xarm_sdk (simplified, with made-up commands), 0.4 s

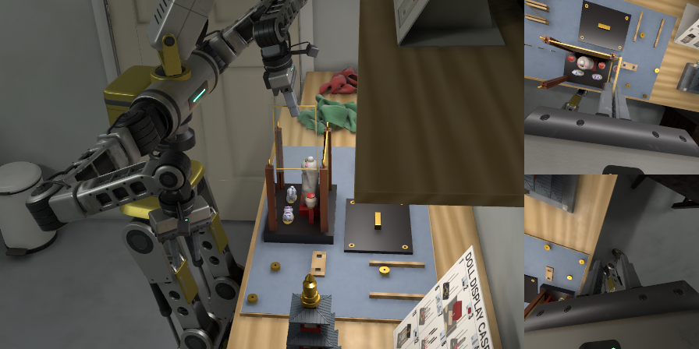R 283 -481 304, 0 0 -100, -70 -72 0, 31. L 371 -7 405, 25 5 -97, 21 -98 1, 2. Base. Camera 840 -1437 1186, -31 78 -54, 94 33 -6
right.set_servo_cartesian([283.0, -481.2, 303.5, -179.9, -0.1, -44.3])
right.set_gripper_position(236)
left.set_servo_cartesian([370.5, -6.8, 405.3, 179.6, -14.8, 12.4])
left.set_gripper_position(19)
base.move(0.0, 0.0, 0.0)

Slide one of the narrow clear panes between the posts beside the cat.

right.set_servo_cartesian([282.9, -481.4, 303.4, -179.9, -0.1, -44.2])
left.set_servo_cartesian([370.0, -7.0, 329.5, 179.6, -14.8, 12.3])
left.set_gripper_position(0)
